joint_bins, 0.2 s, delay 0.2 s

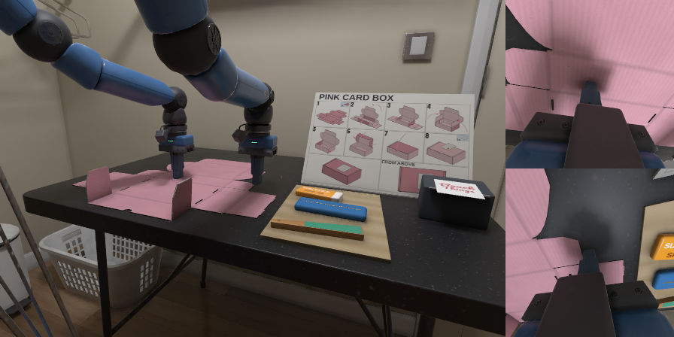R joints 1 26 55 0 -82 0, 582 -221 29, 0 0 -100, -1 -100 0, 0. L joints -20 34 39 0 -73 19, 578 37 15, 0 0 -100, -1 -100 0, 0. Torso joints 718. Base. Camera -118 -476 259, 90 35 -26, 36 -93 1

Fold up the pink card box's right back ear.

128 132 115 128 137 128 0 128 129 126 128 129 128 1 128 128 128 128
